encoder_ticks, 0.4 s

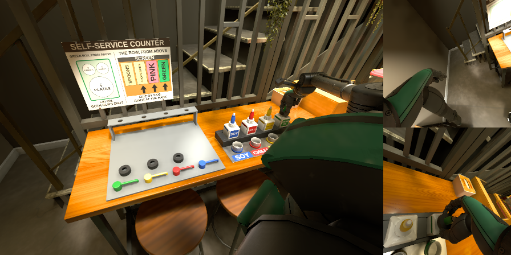R joints 92 97 -106 44 94 -43 10, 237 -876 116, -1 0 -100, 49 -87 -1, 34, tips 13 21 124, 24 69 126, 6 71 125, -9 40 60, -21 40 54. L joints 22 117 25 99 117 -93 19, 325 375 537, 0 0 -100, -100 0 0, 96, tips 15 12 123, 21 -106 124, 4 -106 125, -13 -107 122, -28 -104 102. Torso joints 400. Base. Head -45 36. Camera 67 -62 524, 57 -57 -59, -71 -71 1
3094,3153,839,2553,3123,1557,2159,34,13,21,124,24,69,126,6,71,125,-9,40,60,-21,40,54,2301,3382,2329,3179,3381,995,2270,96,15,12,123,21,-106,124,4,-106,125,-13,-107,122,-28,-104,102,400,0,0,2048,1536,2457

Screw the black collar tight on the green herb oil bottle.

3019,3076,908,2551,2818,1380,2767,21,13,23,124,24,68,126,6,69,125,-9,40,59,-21,39,54,2301,3383,2329,3179,3381,995,2269,96,15,12,123,21,-106,124,4,-106,125,-13,-107,122,-28,-104,102,400,0,0,2048,1537,2457
